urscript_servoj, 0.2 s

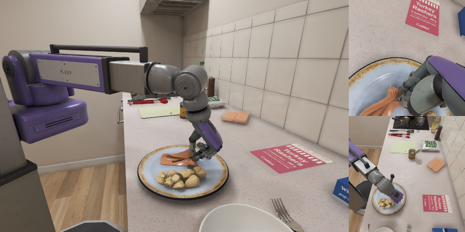R joints 85 87 90 12 -77 -20, 150 -570 40, -4 42 -91, 42 -82 -39, 0, tips 15 36 122, 23 49 119, 8 48 123, -8 29 64, -17 31 57. Torso joints 702. Camera -294 -743 324, 82 47 -32, 49 -87 -1
servoj([1.4858, 1.5223, 0.090, 0.2131, -1.3438, -0.3425])
rq_move(255)
set_thumb([0.015, 0.036, 0.122])
set_index([0.023, 0.049, 0.119])
set_middle([0.008, 0.048, 0.123])
set_ring([-0.008, 0.029, 0.064])
set_little([-0.017, 0.031, 0.057])
set_torso([0.702])

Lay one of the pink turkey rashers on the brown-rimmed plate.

servoj([1.4809, 1.5178, 0.096, 0.2130, -1.3331, -0.3393])
set_thumb([0.016, 0.051, 0.116])
set_index([0.022, 0.044, 0.118])
set_middle([0.005, 0.040, 0.119])
set_ring([-0.008, 0.029, 0.063])
